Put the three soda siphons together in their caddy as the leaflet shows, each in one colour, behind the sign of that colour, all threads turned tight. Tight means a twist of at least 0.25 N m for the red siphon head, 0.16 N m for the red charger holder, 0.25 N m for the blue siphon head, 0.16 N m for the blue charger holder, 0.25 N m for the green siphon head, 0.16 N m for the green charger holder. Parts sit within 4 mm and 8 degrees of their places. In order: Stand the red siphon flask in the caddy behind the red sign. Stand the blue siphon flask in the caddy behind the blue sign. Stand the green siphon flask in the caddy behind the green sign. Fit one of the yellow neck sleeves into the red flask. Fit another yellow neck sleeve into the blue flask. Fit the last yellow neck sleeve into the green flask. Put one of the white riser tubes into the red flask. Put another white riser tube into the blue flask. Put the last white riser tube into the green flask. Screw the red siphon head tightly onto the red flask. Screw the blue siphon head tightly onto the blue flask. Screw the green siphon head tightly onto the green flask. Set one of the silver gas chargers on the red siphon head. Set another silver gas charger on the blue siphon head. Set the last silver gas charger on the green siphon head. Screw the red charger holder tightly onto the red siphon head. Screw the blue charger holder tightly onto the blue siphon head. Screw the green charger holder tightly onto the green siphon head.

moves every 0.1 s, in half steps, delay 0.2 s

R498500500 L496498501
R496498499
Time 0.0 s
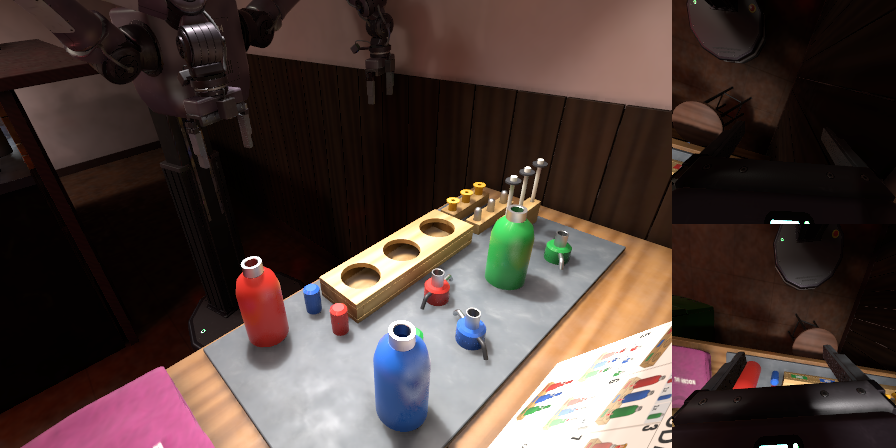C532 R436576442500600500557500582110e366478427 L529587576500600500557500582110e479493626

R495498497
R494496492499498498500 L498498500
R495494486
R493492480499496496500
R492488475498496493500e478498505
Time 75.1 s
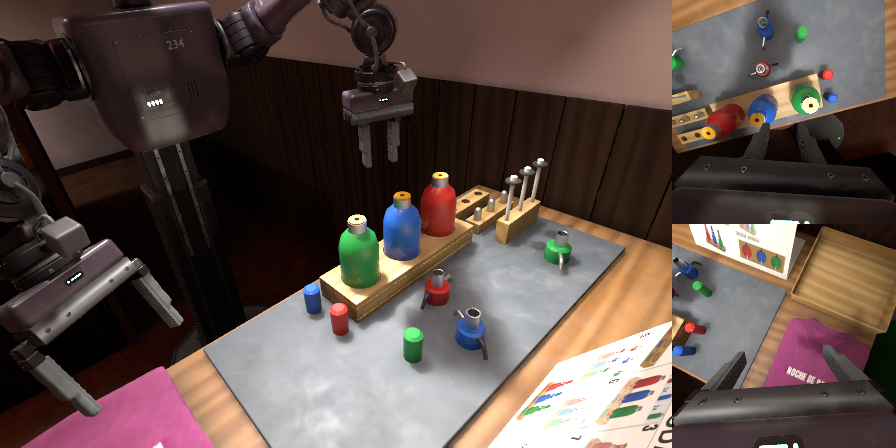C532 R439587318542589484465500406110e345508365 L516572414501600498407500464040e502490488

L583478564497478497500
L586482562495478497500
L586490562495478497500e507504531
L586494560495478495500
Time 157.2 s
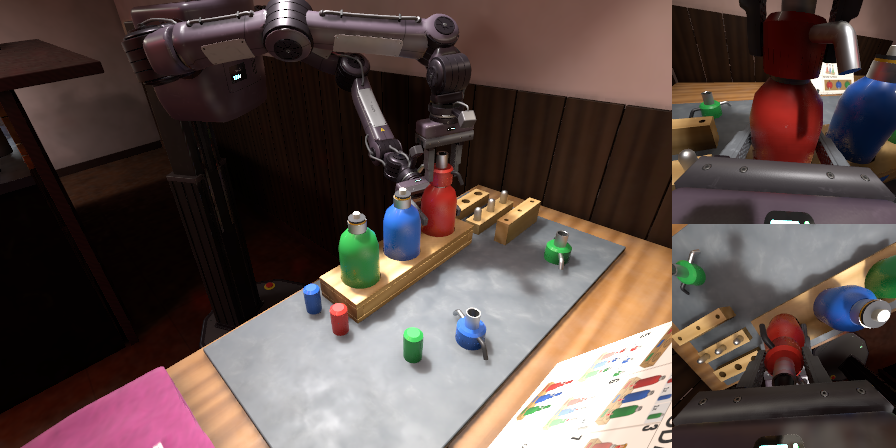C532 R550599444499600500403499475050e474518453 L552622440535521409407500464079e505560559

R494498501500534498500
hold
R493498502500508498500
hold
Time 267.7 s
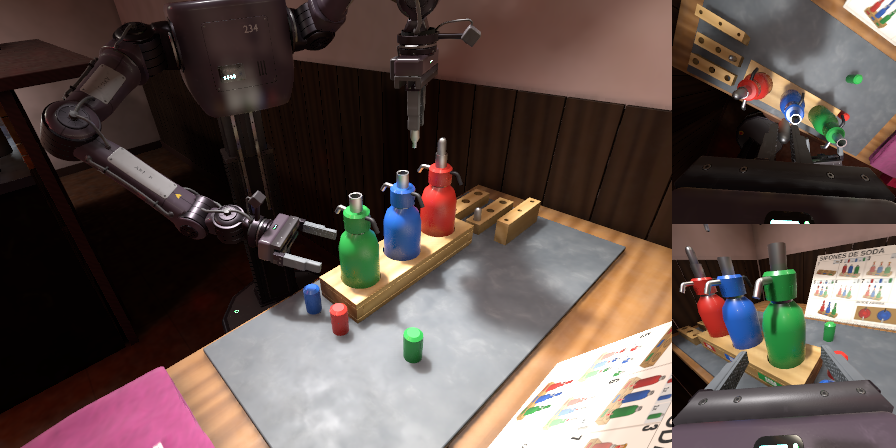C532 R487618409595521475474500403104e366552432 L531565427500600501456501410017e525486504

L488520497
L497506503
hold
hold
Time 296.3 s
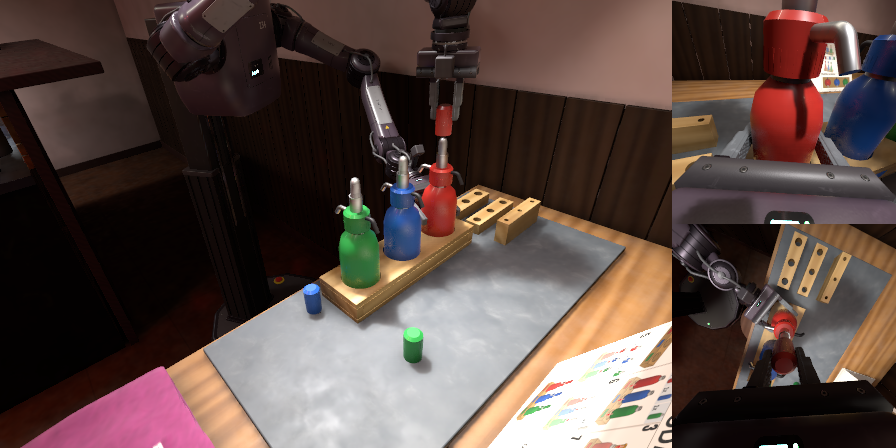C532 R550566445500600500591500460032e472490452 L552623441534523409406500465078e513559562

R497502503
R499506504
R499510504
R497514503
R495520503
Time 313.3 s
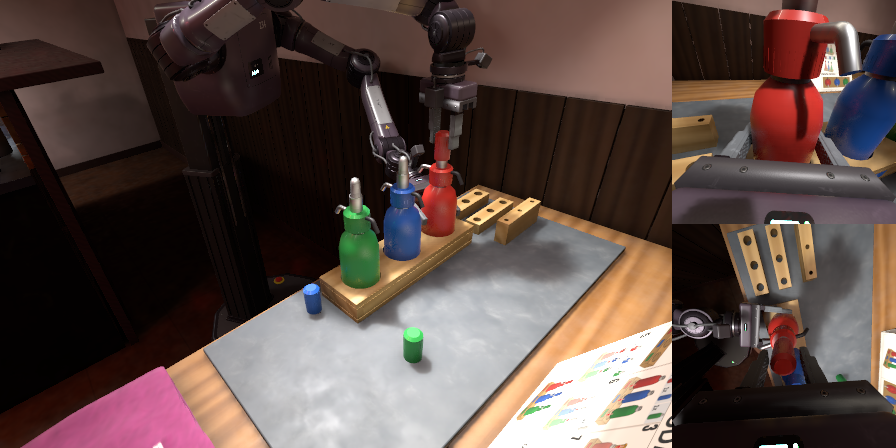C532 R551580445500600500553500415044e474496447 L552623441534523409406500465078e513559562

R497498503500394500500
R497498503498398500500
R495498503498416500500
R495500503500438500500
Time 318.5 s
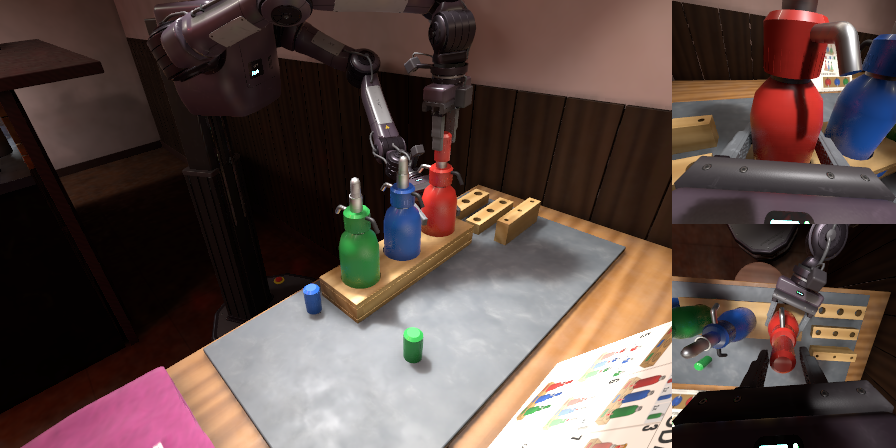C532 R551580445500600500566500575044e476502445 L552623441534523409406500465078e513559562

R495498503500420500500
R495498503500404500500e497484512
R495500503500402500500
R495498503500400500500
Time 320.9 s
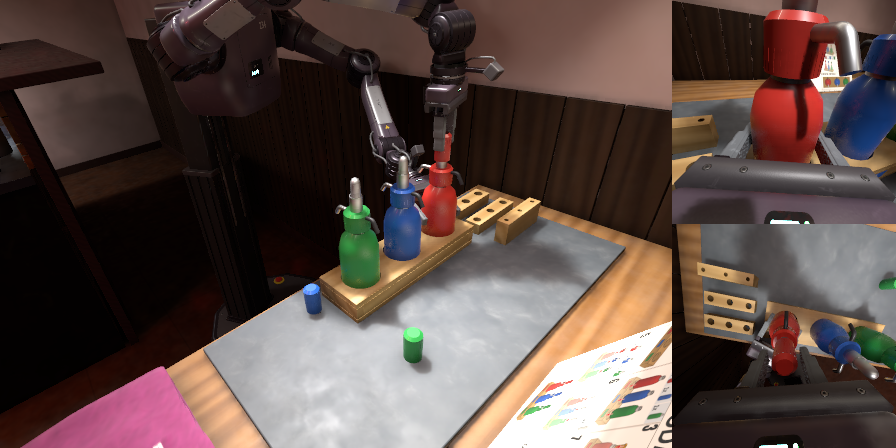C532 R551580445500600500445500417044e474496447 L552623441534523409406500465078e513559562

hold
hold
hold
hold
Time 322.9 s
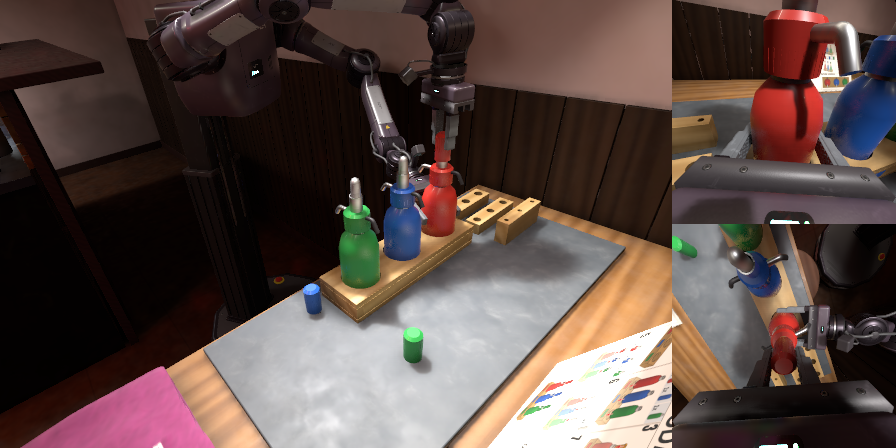C532 R550580445500600500463500593032e475501445 L552623441533523409406499466078e513559562

R498498501500550500500
R498498501500552500500e506506510
R496498501500552500500
R493498502500548500500
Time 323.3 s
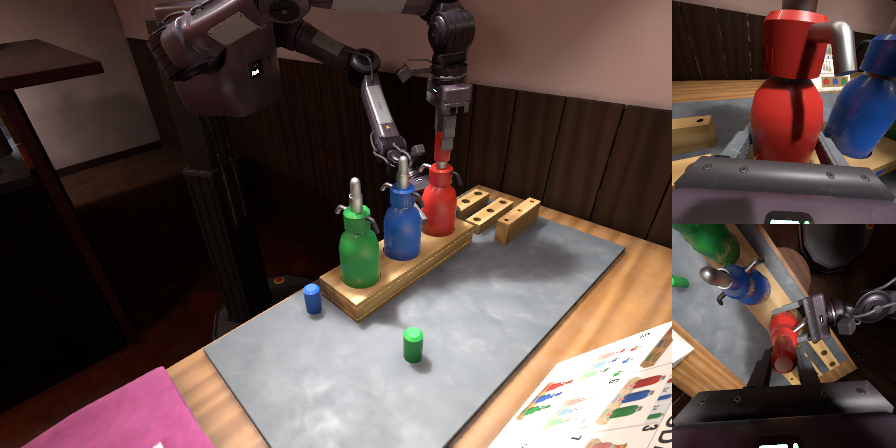C532 R551581445500600500492500600032e475501445 L551623441532523408406500467078e513559562

R493500502500532500500e504506507
R493500502
hold
hold
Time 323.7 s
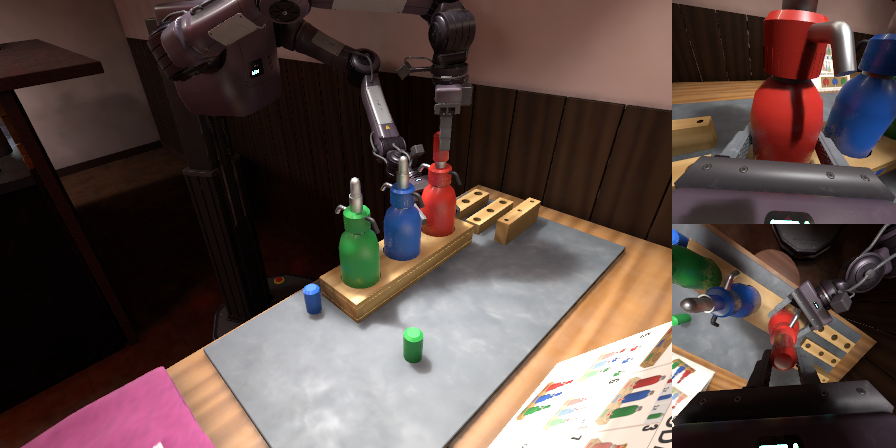C532 R551580445500600500523500597032e475501445 L551623441533523408406501467078e513559562

R493500502500502500524 L501498502500496502526
hold
hold
hold
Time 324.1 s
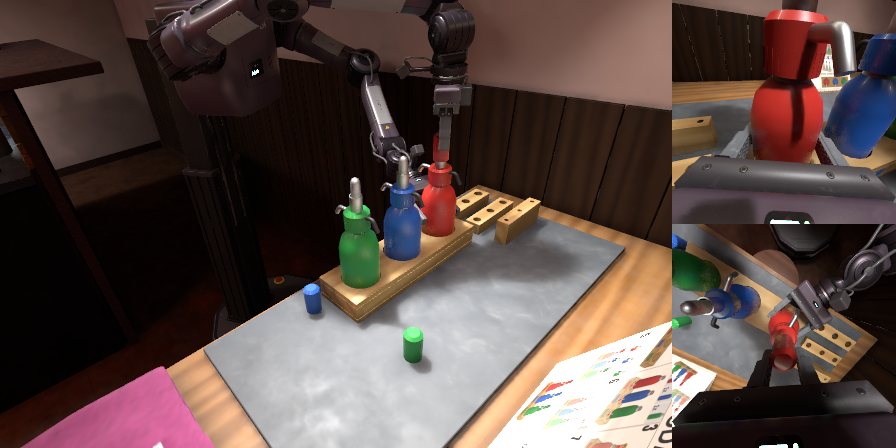C532 R551580445501600500525500597032e475500445 L551623441533523408406501467078e513559562

hold
R497498503
hold
hold
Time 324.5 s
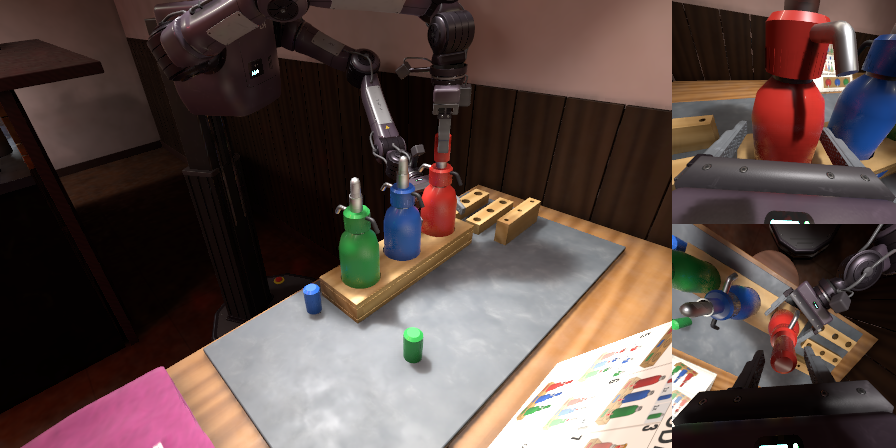C532 R551581445500600500525500597056e475500445 L552623441534523409406500465104e513559562

R496486501 L492494515
R495462503 L485490535
R491448504500494500500e498472524 L478484558
R486452507498486500500 L469478577
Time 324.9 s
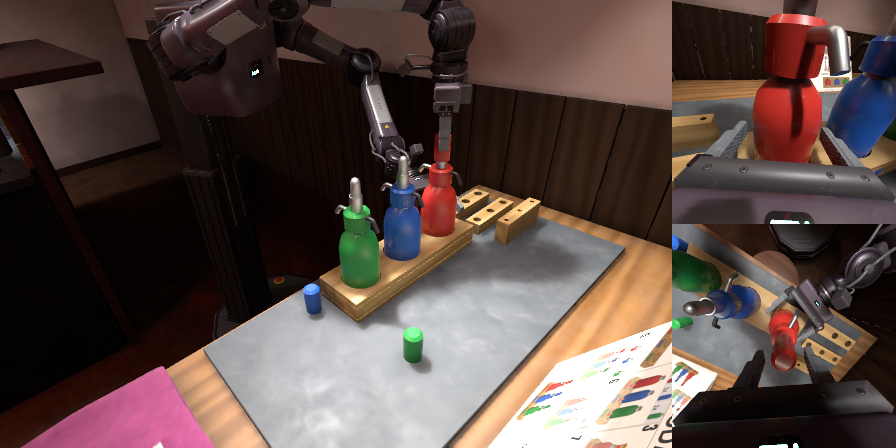C532 R551578444500600500525500597056e475500446 L551622443534523409406500465104e514559563

R469466509498480500500 L473478576500494500500
R443488513500474500500 L482488557500482500500
R419508511502470500500 L485496544500472498500e497508520
R404522514502470500500 L481506545500468498500e493518513
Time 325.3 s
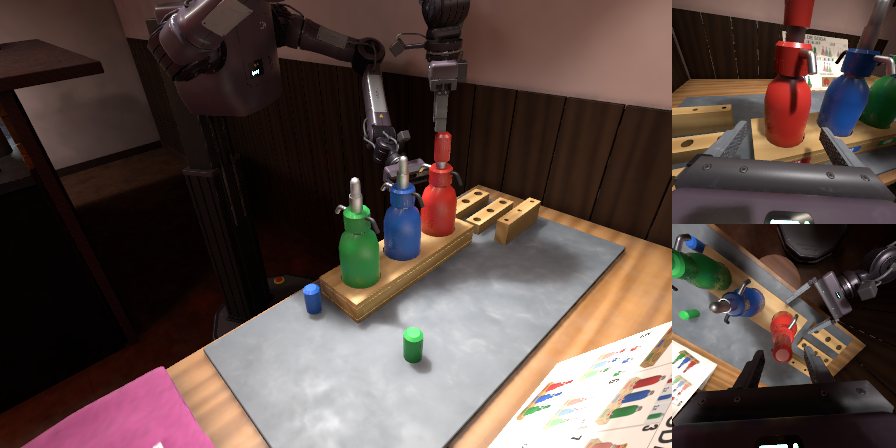C532 R546569446501600499513501599056e471492446 L546619459538523410408500461104e518554578

R399530519500472500500 L478514548500472500500
R400534523500476502500e445500446 L475518545498480500500
R405536526500478502500e451502455 L484512533498488500500e485528511
R408538523500482502500e455510458 L492506517500494500500
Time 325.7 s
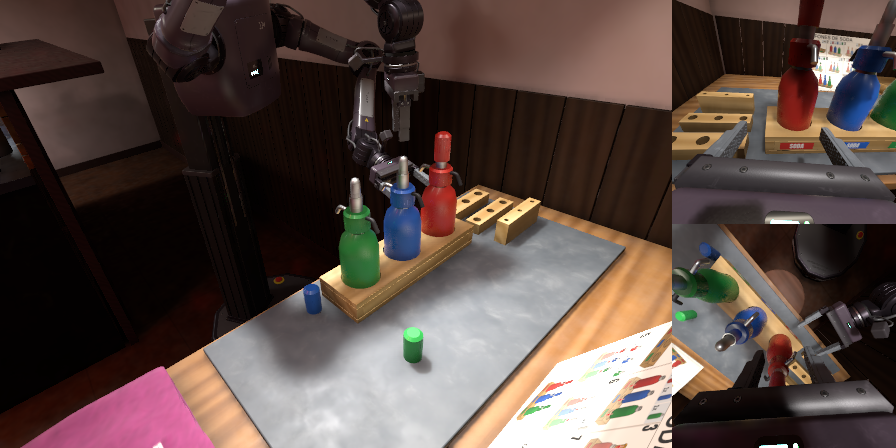C532 R526575449501600500491500600056e457489429 L542621468556523421418500442104e517557583

R419534519500484500500e463514466
R437528513500488500500e473510475
R461516509501492502500
R483506504
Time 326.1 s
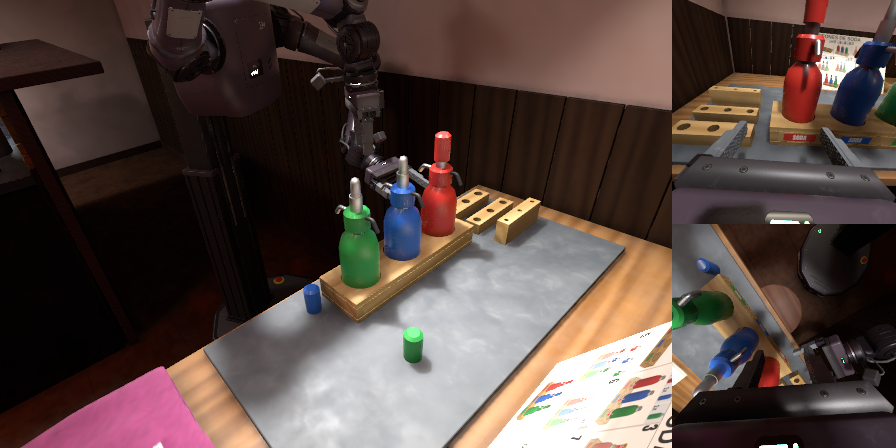C532 R507583454501600499478501597056e446490419 L540622472560523423421500439104e515561584

R495500503500500500500
hold
hold
hold
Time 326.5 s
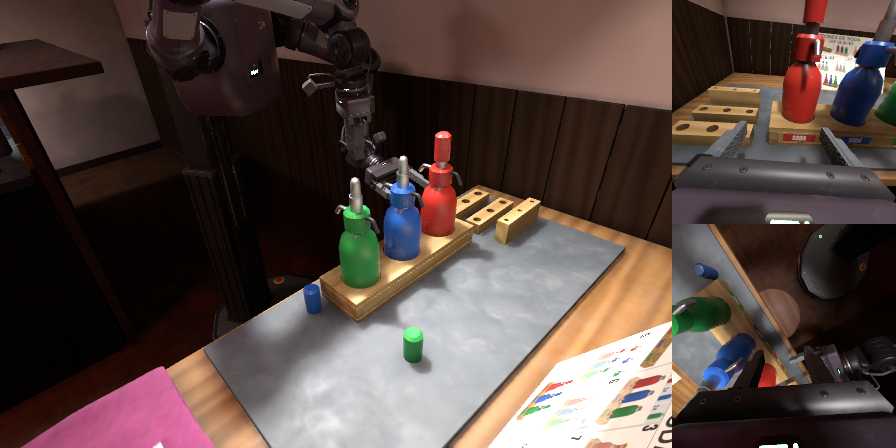C532 R504585454500600500476500597056e443491417 L540622471559523423421500439104e515560584

hold
R500500500
hold
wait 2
B499498501
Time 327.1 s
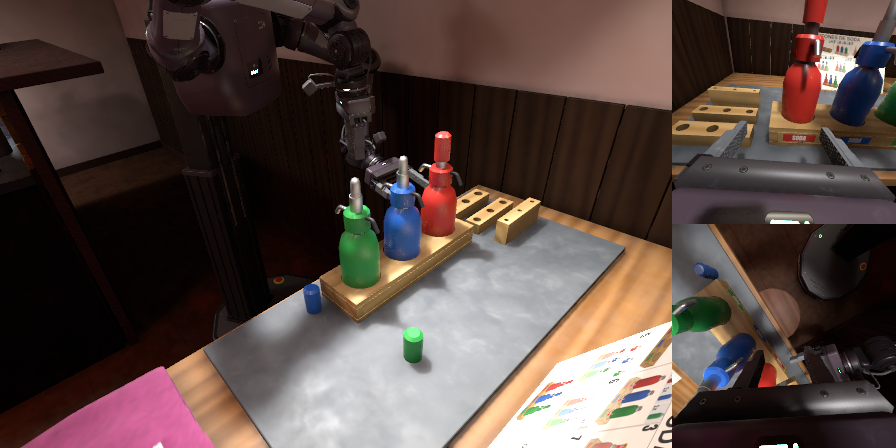C532 R504585454500600500476500597056e443491417 L540622471559523423421500439104e515560584

B498491504
B495481508
B492472513
B490463516
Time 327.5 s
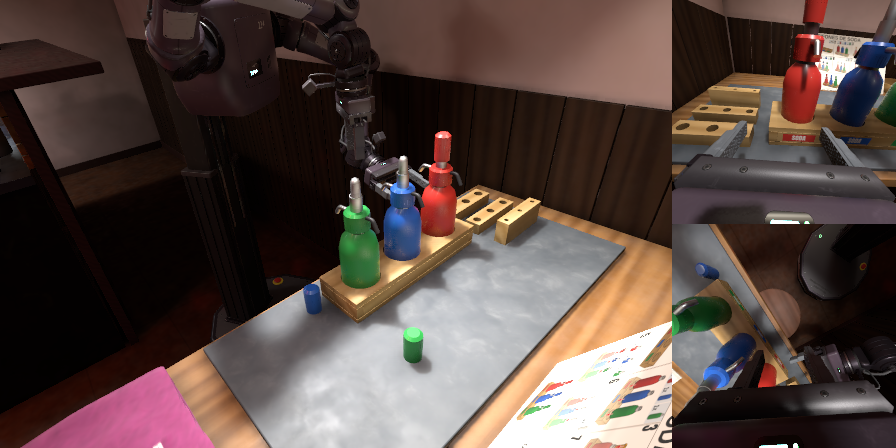C532 R504584454500600500475500597056e443491416 L540622471560523423421500438104e514560583

R493498494 B489456519
B488450522
B486446525
B486443526
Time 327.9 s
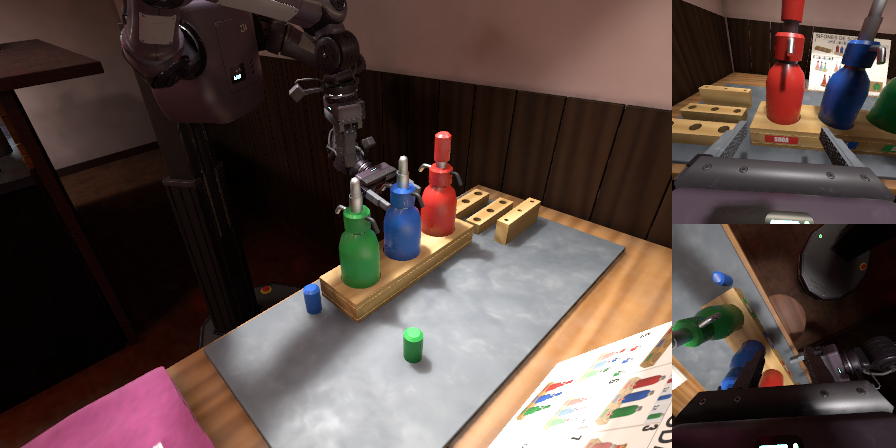C532 R497584443501600500470500595056e439491404 L532622462564523427425500434104e503560575

B485441526
B485441526
B486443526
B487447524
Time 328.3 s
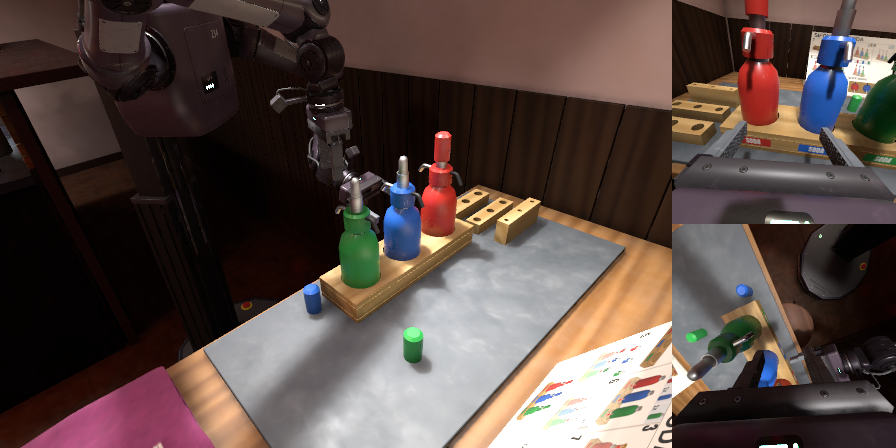C532 R490584427500600500462500593056e436491384 L523622450570523432430500428104e485560560

B488452521
B489458519
B491465516
B493474512
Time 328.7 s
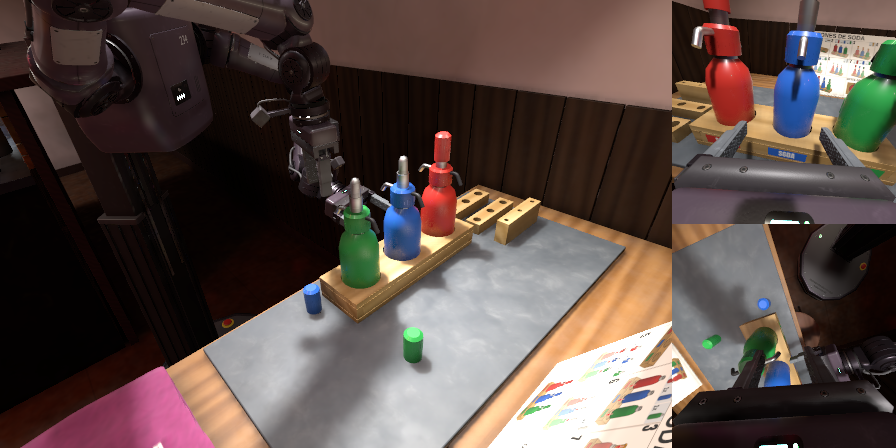C532 R485585413500600500456500590056e434491366 L516622437574523437436500424104e469560544

B496483507
B498493503
hold
hold
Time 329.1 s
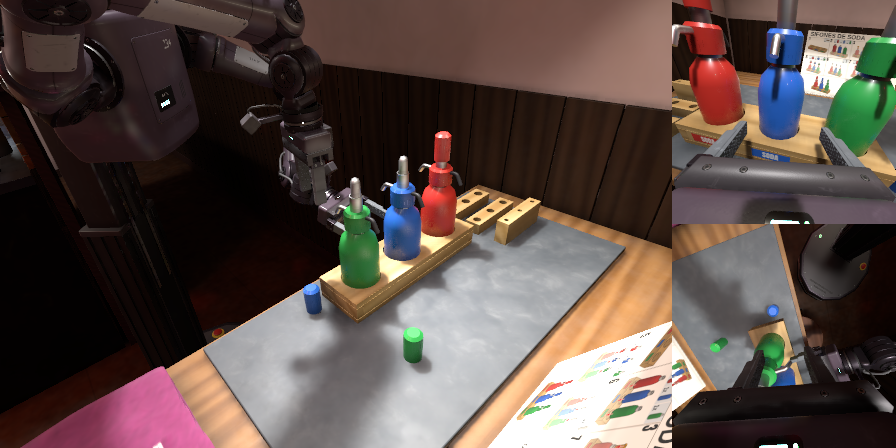C532 R482584406501600500453500588056e433491356 L513622432576523440438500421104e462560536

hold
L497498497
hold
hold
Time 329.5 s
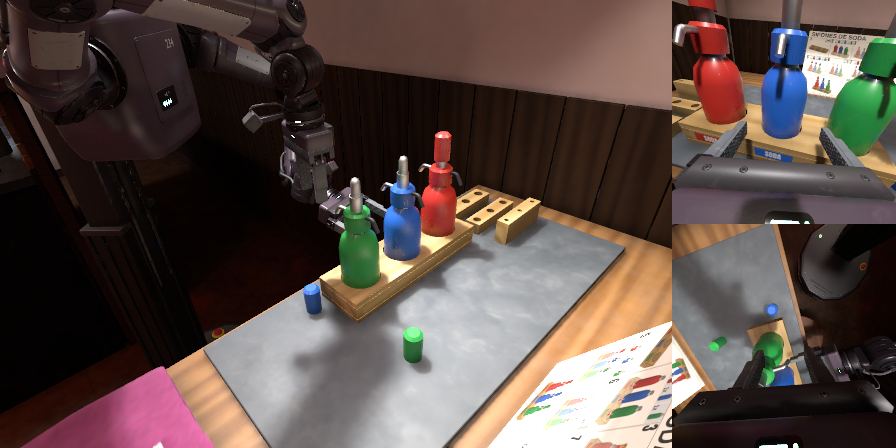C532 R483584407500600500453500588056e433491356 L514622433576523440438500421104e462560536

hold
hold
R494518492500492500500 L493484513498498500500
R486540480500482500500 L491474518498496500500
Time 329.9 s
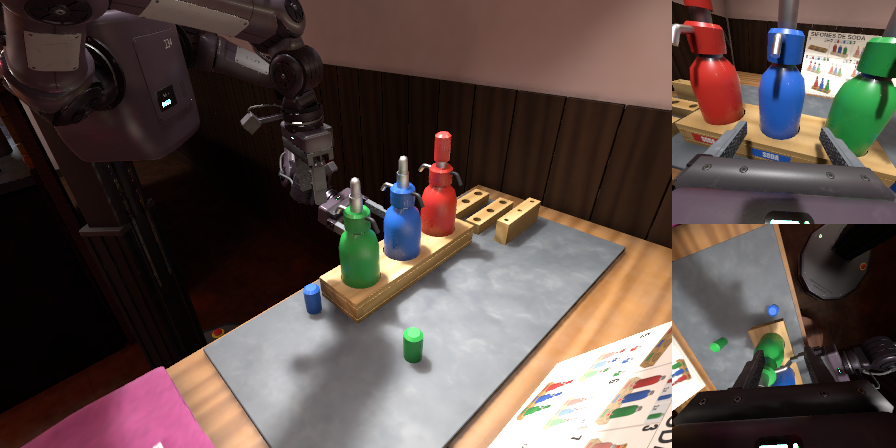C532 R483584407500600500453500588056e433491356 L513622432576523440438500422104e462560536

R480562471500474500500 L505482503499496498500
R479580466500468500500e504550474 L524494487
R481592467500466500500e507564473 L520500486
R486596472500466500500e510570478
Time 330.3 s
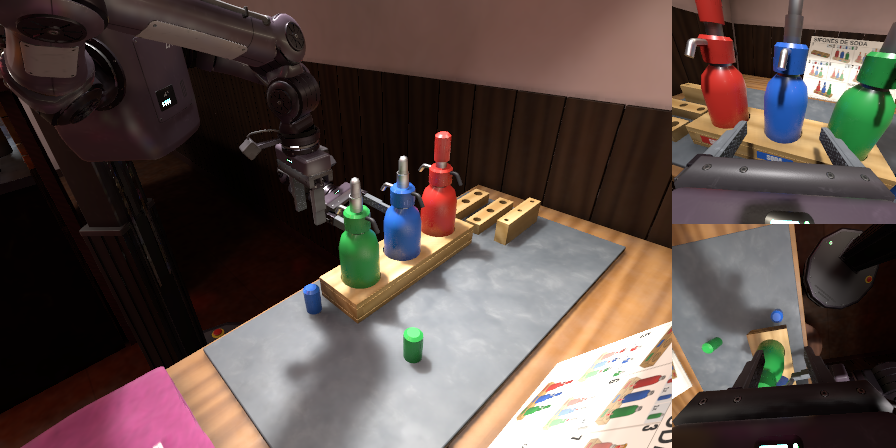C532 R480595402500600500440500580056e432495353 L514619434578522441440500420104e462559537

R488592481498468500500e511572482
R490586489499472498500e513570491
R493570494500478498500e509556496
R495550497500486500500e508544500
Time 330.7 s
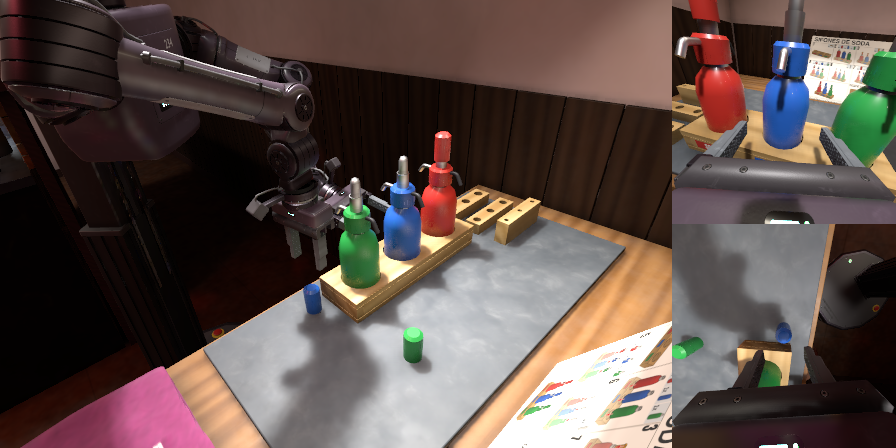C532 R477617396500600500421500562056e434510347 L516619432578522441440500420104e462560536

R498524500500494500500
R500506502
hold
hold
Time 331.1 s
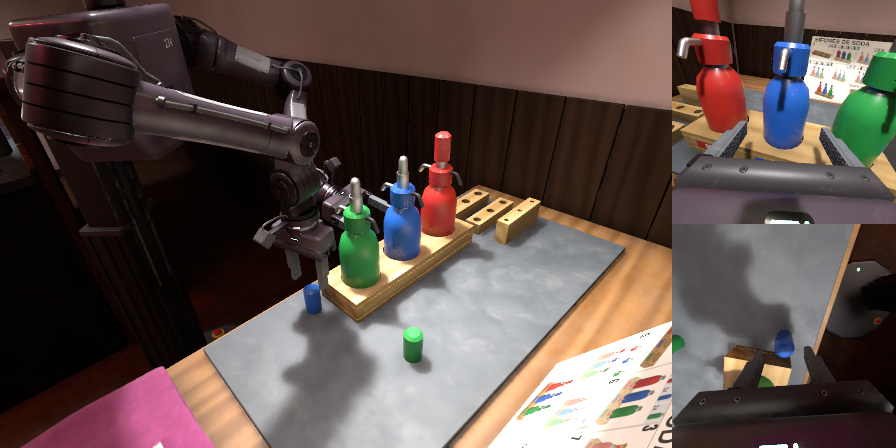C532 R477626395500600500416500554056e435520346 L516619432578522441440500420104e462560536

hold
R498498501
R498510501 L507500496
R498530501 L523504483
R498544501 L535508474
R498546501 L543512467
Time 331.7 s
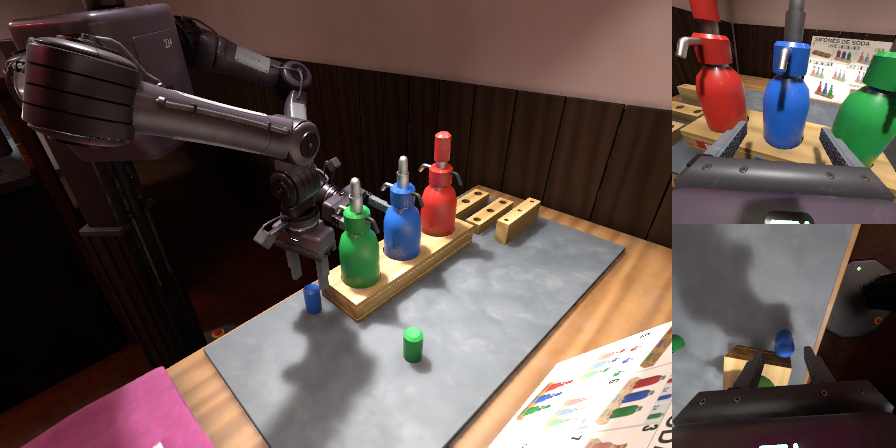C532 R477627395500600500416500555056e435520347 L517619432578521441440500420104e462560535

R498534501 L543510467500498498500
R498514501e504518501 L536508472
L525504481
hold
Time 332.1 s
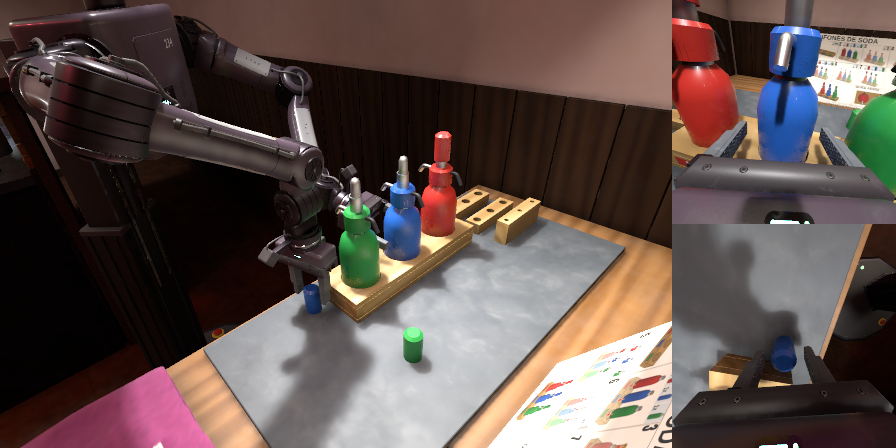C532 R477637395500600500416500555056e437525348 L526622425579521442440500420104e463562527

hold
hold
R499498504500498500466 L500498502498500500460
L500498502498500500460
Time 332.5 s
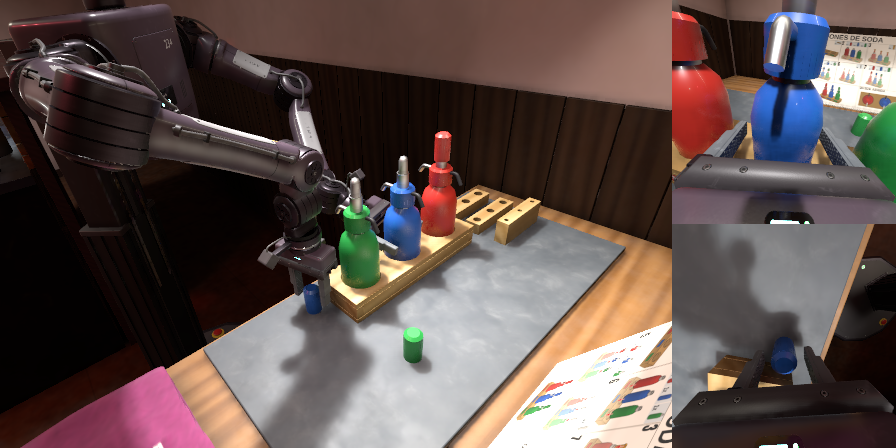C532 R477637395500600500416500555056e437526348 L530623422579521442441501419104e463563524

L498498501500500500460
hold
R498498501 L497498503500500500462
hold
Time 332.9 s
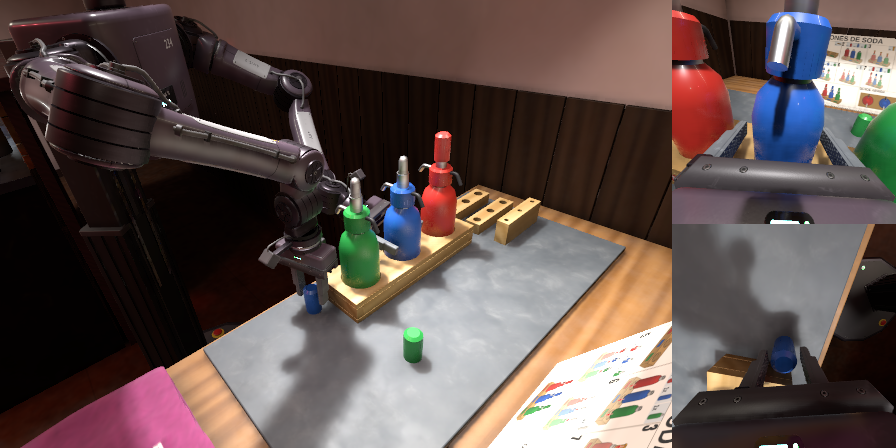C532 R477637395500600500416500554038e437526348 L530623422579521442441500419100e463563524

R498498501
hold
R498486501
R498464501
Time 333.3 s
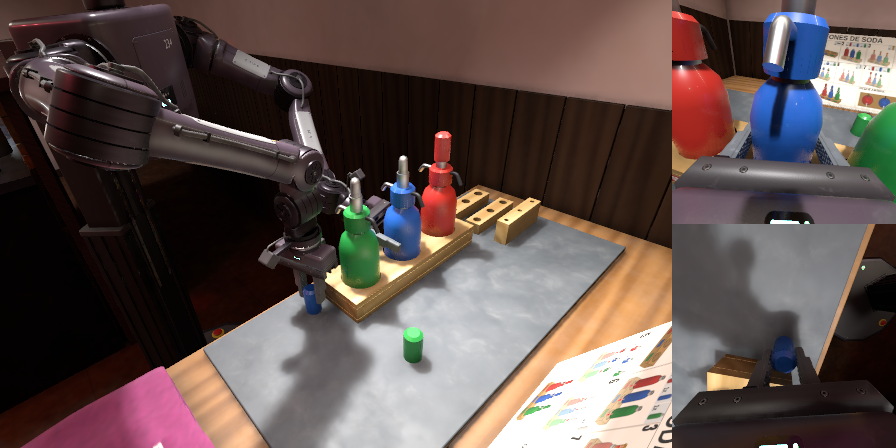C532 R477637395500600500416500554032e437526348 L530623422579521442441500420079e463563524

R499438504500496500500
R501414504498492500500
R502400507498490500500e490452498
R504398509500488500500e490450500
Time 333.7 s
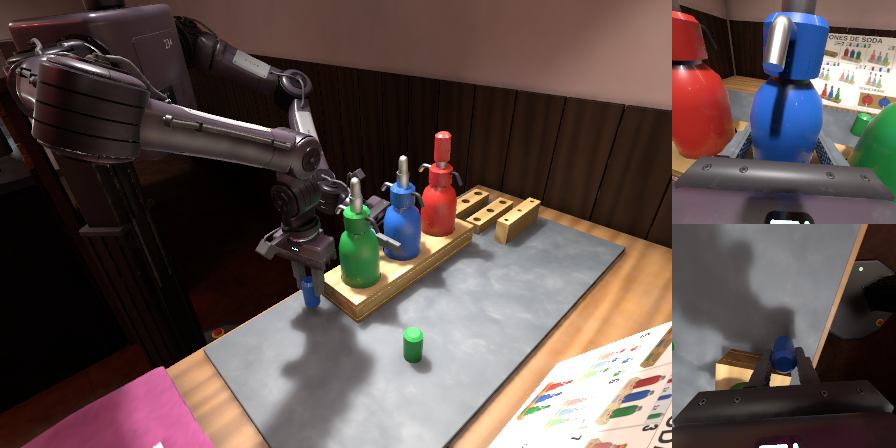C532 R477629395500600500415500553032e435523346 L530622422579521442441500420079e463563524

R505398512500488500500e493454504
R509400514500486502500e497444512
R514400520500484502500e503438521
R517402523500484500500e503428532
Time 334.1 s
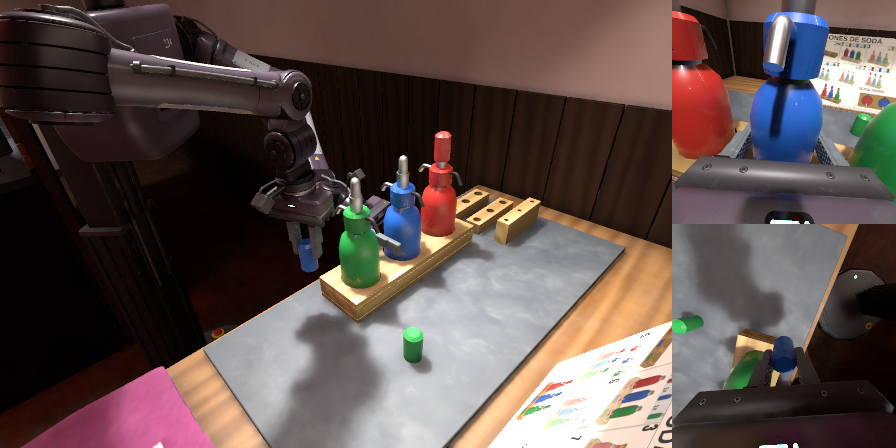C532 R478607397501600500411501545032e431512345 L530622422579520442440500420079e462563524

R522404526500482500500e503422540
R528406529500480500500e507426549
R535412533498478500500e511428558
R544416538498476500500e517440564
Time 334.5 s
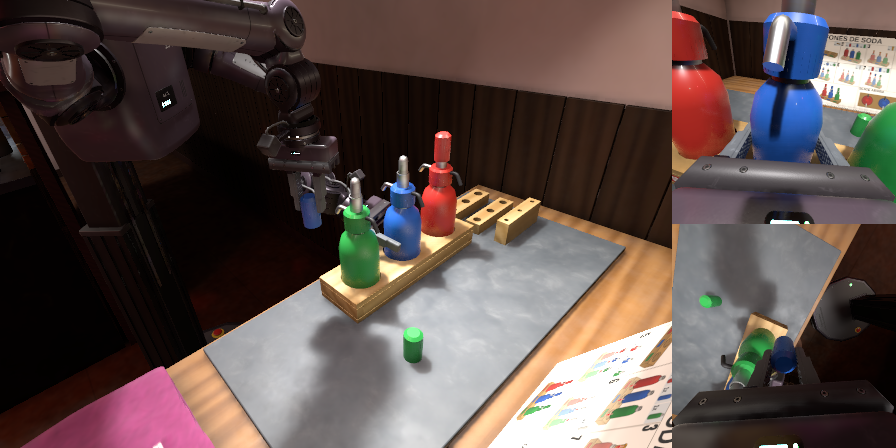C532 R482585401501600500406500533032e431496351 L530622422579520442440500420079e463563524

R554424542500474500500e526456570
R563434546500472500500e528458581
R571446546500470500500e531462594
R579458546500468500500e537478600
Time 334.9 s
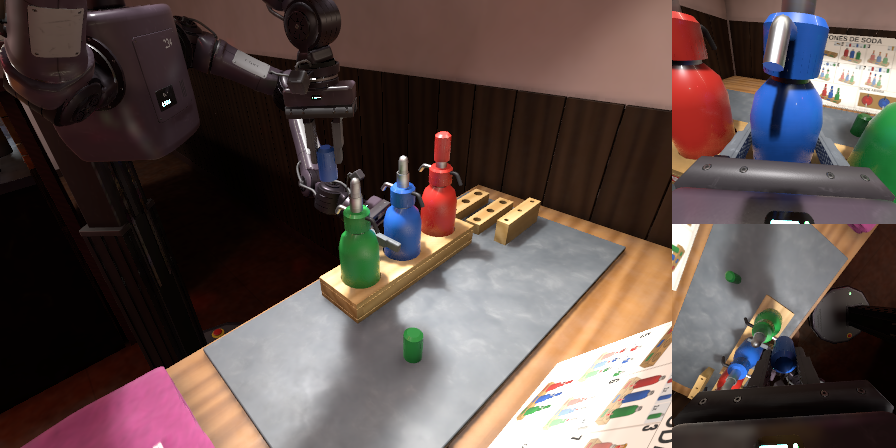C532 R492567409500600500401500515032e434483364 L530622422579520442440500420079e463563524

R582474543500466498500e545500602
R583492539500466498500
R578506533500466498500
R566522526499468498500
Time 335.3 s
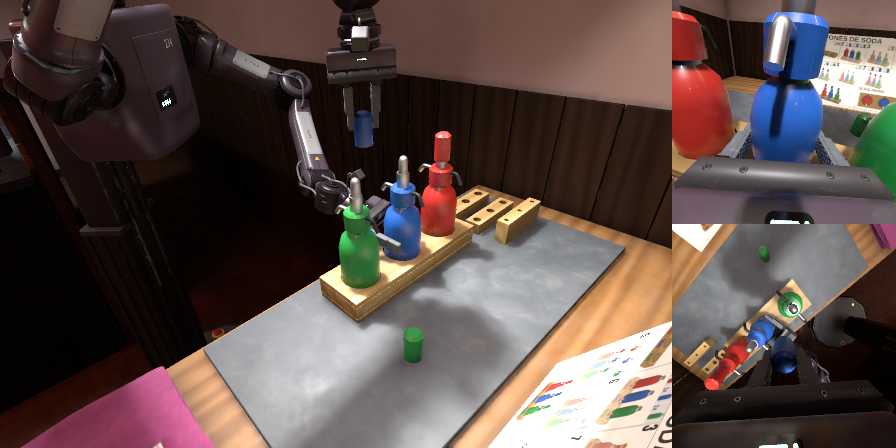C532 R510558419500600500400500490032e441477385 L530622422579520442440500420079e463563524

R545532517499472498500
R523534508500478498500
R508526500500486498500
Re514520503
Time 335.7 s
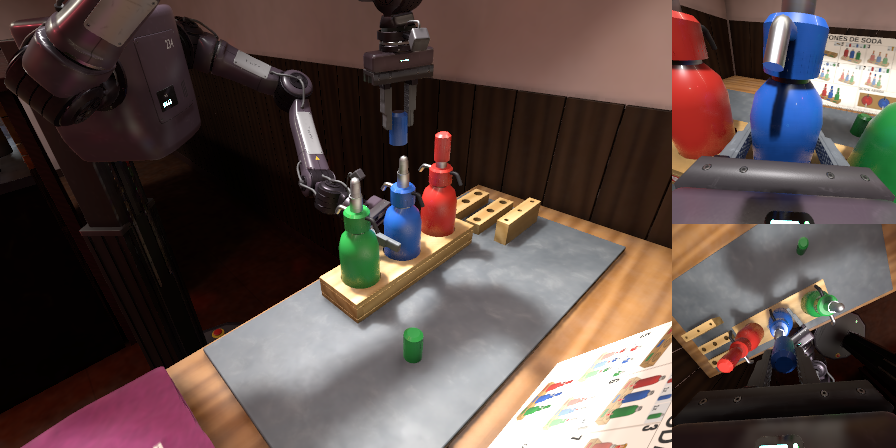C532 R524561424500600500405500469032e449484402 L530622422579520442440500420079e463563524

R496502499500500500500
hold
hold
hold
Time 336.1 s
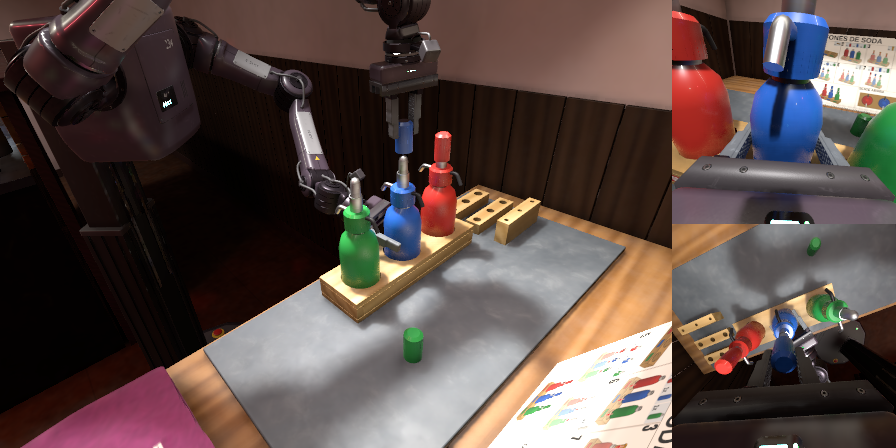C532 R526565425501600500408501460032e451487402 L530622422579520442440500420079e463563524

hold
R493500502
hold
R496498501
hold
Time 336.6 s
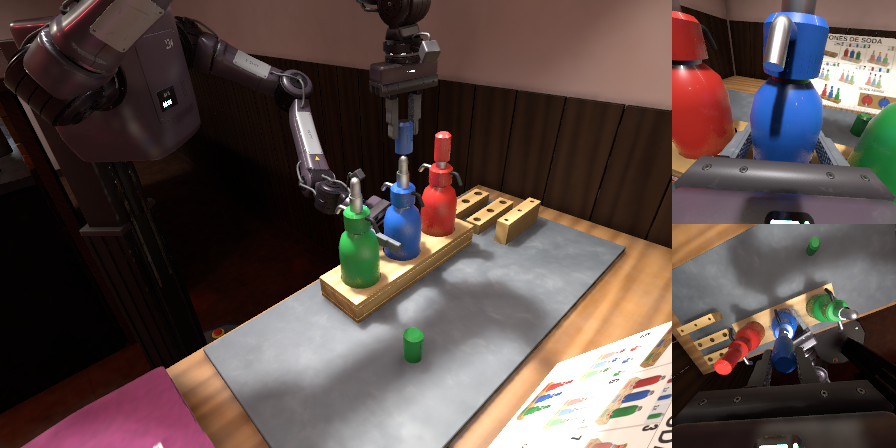C532 R526566425500600500408500460032e451487402 L530622422579520442440500420079e463563524

hold
R497502503
R497506503
R495510503
R496514501
